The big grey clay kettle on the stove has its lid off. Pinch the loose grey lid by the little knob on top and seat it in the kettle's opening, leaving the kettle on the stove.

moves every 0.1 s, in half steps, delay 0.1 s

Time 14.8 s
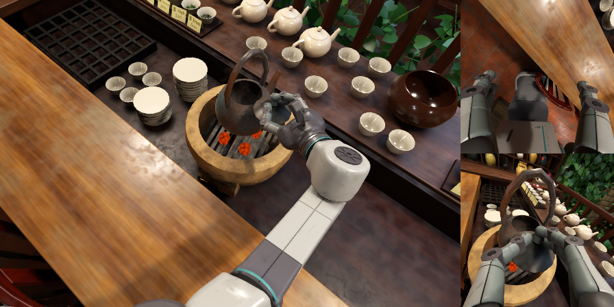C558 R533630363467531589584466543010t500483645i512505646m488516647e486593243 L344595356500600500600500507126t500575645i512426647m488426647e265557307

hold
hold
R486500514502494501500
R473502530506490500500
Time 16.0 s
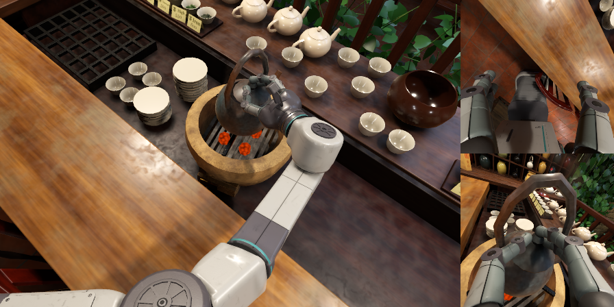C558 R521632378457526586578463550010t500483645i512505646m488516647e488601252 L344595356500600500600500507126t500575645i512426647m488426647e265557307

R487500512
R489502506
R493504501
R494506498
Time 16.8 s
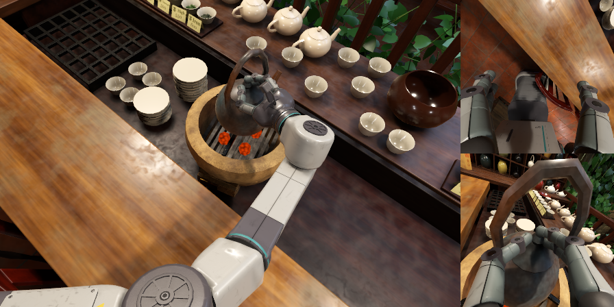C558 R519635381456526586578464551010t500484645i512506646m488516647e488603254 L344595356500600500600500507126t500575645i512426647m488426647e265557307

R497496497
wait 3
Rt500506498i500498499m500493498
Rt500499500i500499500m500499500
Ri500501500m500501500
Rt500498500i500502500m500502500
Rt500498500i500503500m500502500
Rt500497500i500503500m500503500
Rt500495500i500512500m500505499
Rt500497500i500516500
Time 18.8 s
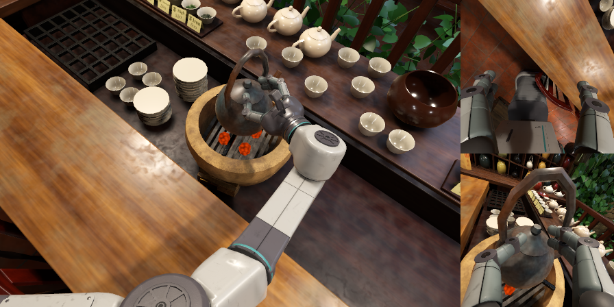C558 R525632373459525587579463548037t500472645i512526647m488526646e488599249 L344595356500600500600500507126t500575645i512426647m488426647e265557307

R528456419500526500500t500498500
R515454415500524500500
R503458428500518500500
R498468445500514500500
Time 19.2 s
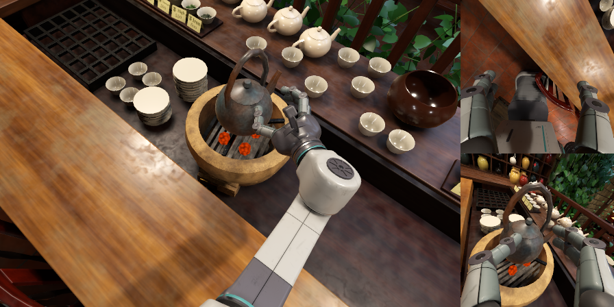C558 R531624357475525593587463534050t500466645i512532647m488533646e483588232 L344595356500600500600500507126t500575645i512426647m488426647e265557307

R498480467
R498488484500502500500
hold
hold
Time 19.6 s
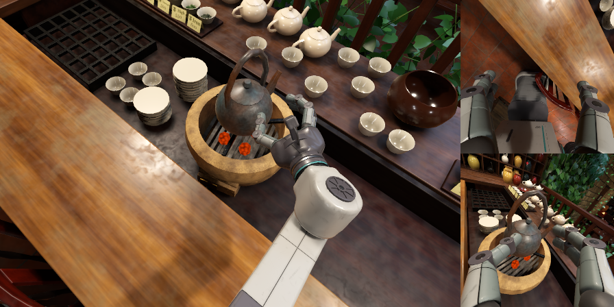C558 R531620349481525595589463528050t500466645i512532647m488533646e479584224 L344595356500600500600500507126t500575645i512426647m488426647e265557308

hold
hold
hold
hold
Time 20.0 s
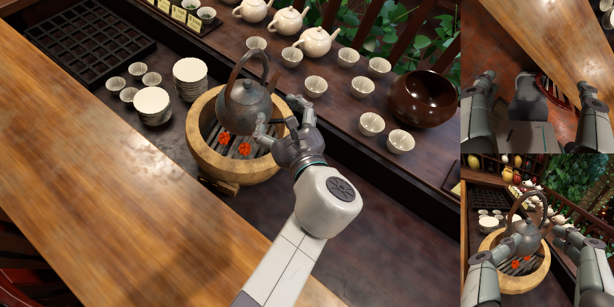C558 R531620349481525595589463528050t500466645i512532647m488533646e479584224 L344595356500600500600500507126t500575645i512426647m488426647e265557308

hold
hold
hold
hold
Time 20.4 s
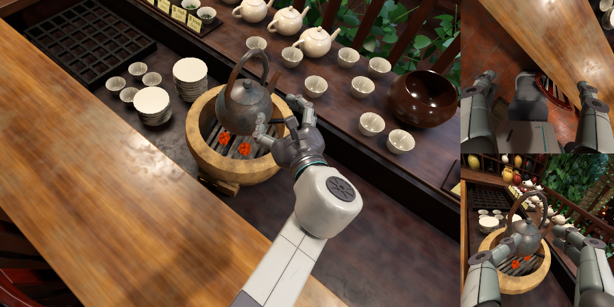C558 R531620349481525595589463528050t500466645i512532647m488533646e479584224 L344595356500600500600500507126t500575645i512426647m488426647e265557307

done
